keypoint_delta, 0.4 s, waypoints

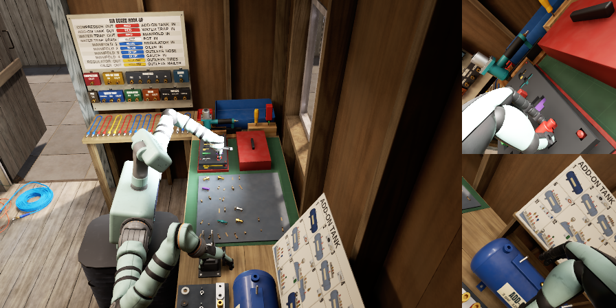R -73 1000 709, 0 100 0, 100 0 5, 81, tips 13 -10 103, 18 89 104, 3 90 105. L -98 1285 1681, -2 100 0, 6 0 -100, 7, tips 13 -24 104, 14 -49 105, 6 -38 54. Base. Camera 1359, -1 60 80, 100 2 0

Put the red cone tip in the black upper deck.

R500500500t500500500i500500500 L498502503501500490501501499t500503500i500497500m500500500 B500500500
